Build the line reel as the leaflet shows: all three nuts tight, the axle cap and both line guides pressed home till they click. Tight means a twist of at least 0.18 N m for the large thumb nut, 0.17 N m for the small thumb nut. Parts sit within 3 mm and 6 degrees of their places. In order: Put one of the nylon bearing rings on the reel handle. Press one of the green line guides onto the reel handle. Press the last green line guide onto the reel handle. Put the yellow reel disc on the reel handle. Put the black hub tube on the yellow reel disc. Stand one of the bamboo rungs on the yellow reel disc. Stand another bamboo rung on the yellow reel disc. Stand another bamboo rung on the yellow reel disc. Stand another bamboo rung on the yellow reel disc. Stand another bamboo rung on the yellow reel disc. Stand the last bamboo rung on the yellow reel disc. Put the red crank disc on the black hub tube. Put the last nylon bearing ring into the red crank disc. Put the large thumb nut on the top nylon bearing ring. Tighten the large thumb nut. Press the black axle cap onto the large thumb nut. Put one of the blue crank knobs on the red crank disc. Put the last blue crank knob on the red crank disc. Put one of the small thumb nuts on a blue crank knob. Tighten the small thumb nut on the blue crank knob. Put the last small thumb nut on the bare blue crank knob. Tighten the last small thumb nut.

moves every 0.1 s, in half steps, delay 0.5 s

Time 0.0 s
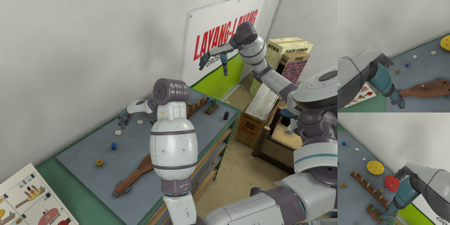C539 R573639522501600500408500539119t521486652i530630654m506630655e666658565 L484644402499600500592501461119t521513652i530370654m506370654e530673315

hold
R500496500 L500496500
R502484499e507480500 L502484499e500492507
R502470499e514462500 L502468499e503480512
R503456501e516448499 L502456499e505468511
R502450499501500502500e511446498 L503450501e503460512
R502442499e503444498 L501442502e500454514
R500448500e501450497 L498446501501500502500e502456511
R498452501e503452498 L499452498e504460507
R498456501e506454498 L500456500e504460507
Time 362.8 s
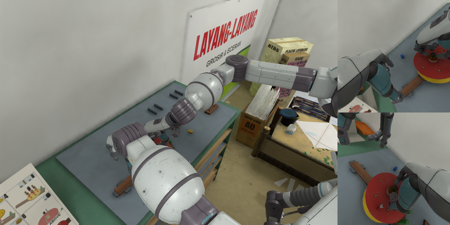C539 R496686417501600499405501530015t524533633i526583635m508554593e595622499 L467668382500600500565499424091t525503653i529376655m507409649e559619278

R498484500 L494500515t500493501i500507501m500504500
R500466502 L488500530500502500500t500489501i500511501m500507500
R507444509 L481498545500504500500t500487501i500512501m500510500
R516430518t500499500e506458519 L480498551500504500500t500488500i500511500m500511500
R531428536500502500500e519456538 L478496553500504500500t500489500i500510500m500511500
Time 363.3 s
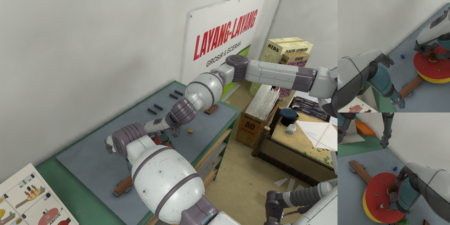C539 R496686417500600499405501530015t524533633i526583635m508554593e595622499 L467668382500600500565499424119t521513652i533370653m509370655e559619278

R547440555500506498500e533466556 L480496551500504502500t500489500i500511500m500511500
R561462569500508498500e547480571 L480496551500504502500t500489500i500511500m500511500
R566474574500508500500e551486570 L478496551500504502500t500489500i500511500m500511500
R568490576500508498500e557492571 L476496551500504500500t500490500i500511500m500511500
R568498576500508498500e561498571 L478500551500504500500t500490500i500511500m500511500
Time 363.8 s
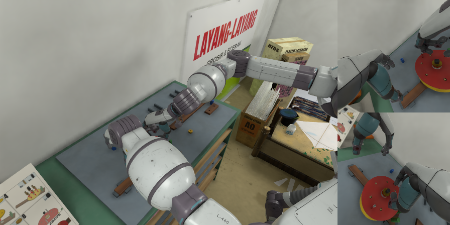C539 R498673420500600500405500530013t524535633i526583635m508554593e596617502 L463667392501600500563499422093t522497653i533386655m509382655e554620286

R568502578502508498500e563500567 L478500551500504502500t500491500i500511500m500511500
R568504578502508498500e564502562 L480502551500504502500t500491500i500505500m500511500
R564508573500508498500e566502558 L480502551500504502500t500492500i500505500m500510500
R559512567500508498500e563504553 L480508549500504502500t500498500i500504500m500505500
R542514549 L480516547500506502500t500497500m500504500
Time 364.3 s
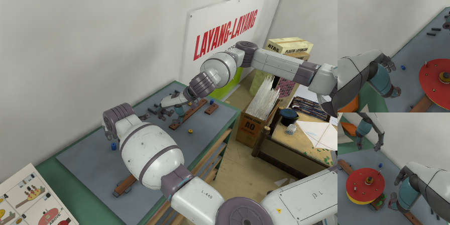C539 R514665439500600499407500537014t524534633i526583635m508554593e608611520 L457666405501600500559499420060t522481653i533403655m509399655e548620299

R526516529 L480524547500506500500t500496499i500503499m500503499
R510510513 L479528543500504500500t500499500i500501500m500501500
L483534538t500499500i500501500m500501500
L486540532500502502500t500501500i500499500m500499500
L487544528e498514534
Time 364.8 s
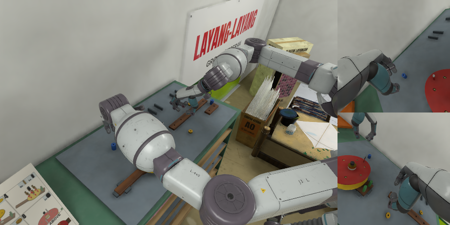C539 R531666458499600500410499543014t524534633i526583635m508554593e626612537 L451668419500600500556500417037t522471653i533414655m509413655e543621314

L491548521
L494550517
L497556510
L497554506
L498548502
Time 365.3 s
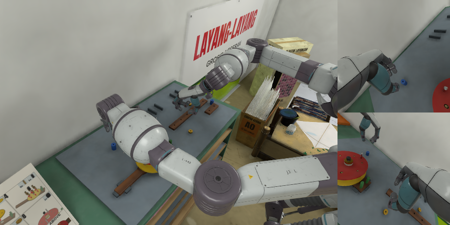C539 R533668460500600500410500543014t524534633i526583635m508554593e630613540 L447677429501600500553500415034t522469653i533415654m509415654e540625328

L500538500
L500522500
hold
hold
hold
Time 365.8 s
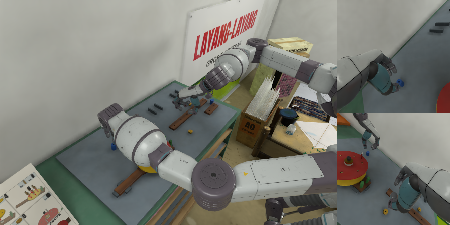C539 R533668460500600500410500543014t524534633i526583635m508554593e630613540 L445691433500600500553500415035t522469653i533415654m509414654e541631334

hold
L500514500
L500530500e502508502
L500540500
R500500500 L500534500
L502520500
L502508500
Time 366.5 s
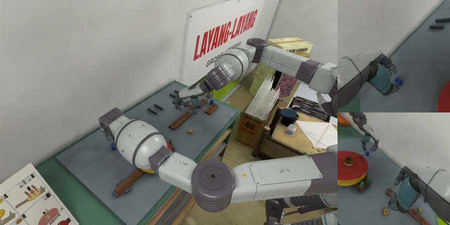C539 R533668460500600500410500543014t524534633i526583635m508554593e630613540 L445694433500600500553500415035t522469653i533415654m509414654e541633335

hold
Lt500499500m500501500
Lt500496500i500503500m500504500
hold
Lt500496500i500503500m500504500
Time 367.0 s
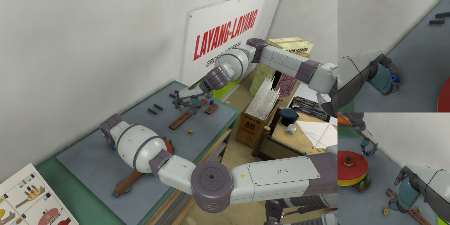C539 R533668460500600500410500543014t524534633i526583635m508554593e630613540 L445702433500600500553500415035t522469653i533415654m509414654e542637336

Lt500497500i500503500m500504500
Lt500497500i500503500m500504500
Lt500497500i500503500m500504500
Lt500497500i500504500m500504500
Lt500497500m500504500
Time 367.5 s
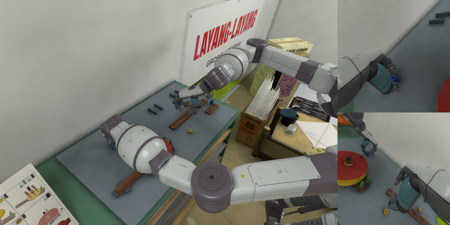C539 R533668460500600500410500543014t524534633i526583635m508554593e630613540 L445702433500600500553500415028t522466653i533417654m509418654e542637336

Lt499497500i500504500m500504500
Lt499501500i500504500m501500500
hold
Li500504500m500499500
Lt500498500i500499500m500501500
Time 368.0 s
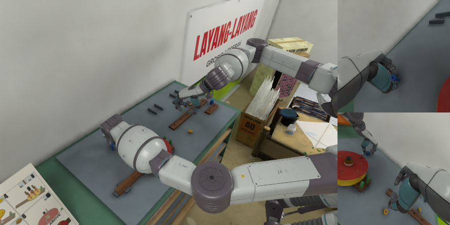C539 R533668460500600500410500543014t524534633i526583635m508554593e630613540 L445702433500600500553500415019t522462653i533422654m509424654e542637336

Lt501494499i500501500m499503499
hold
Lt500496499
Lt500496499i500502499m500503499
Lt500495499m500504499
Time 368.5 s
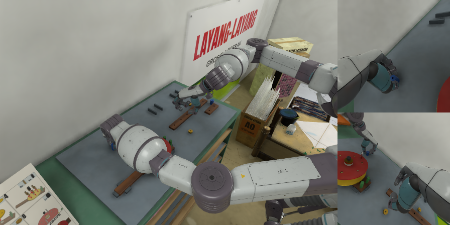C539 R533668460500600500410500543014t524534633i526583635m508554593e630613540 L445702433500600500553500415017t521463653i533427655m509424655e542637336

Lt500494499i499502499
hold
L500496500i499503499
L500484500t500493498m500504498
L500466500
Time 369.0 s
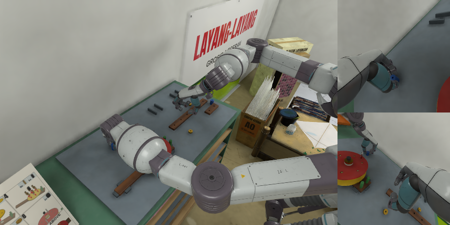C539 R533668460500600500410500543014t524534633i526583635m508554593e630613540 L445702433500600500553500415015t522461653i534426654m509425654e542637336

L500438500
L504414499e492456485
L510398499t499493498e493448477
L520396497e495450472
L533402494e499456460
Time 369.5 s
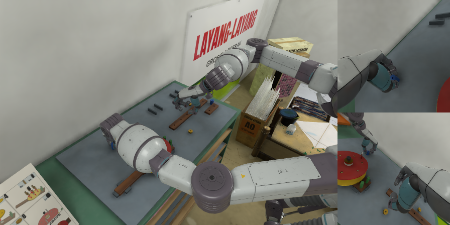C539 R533668460500600500410500543014t524534633i526583635m508554593e630613540 L445700433500600500553500415014t522460653i533426654m509425654e542636336

L547408490t500492498i500504499m500505498e502462451
L569430487e508470436
L589452485e513478426
L600480481e518490421
L600496481e521498427
